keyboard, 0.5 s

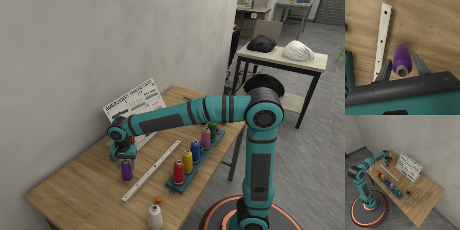R -211 801 737, 0 100 0, -100 0 4, 57. Base. Camera 883, 0 57 82, 100 -1 0

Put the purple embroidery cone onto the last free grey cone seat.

> d8 r19 w7 x20
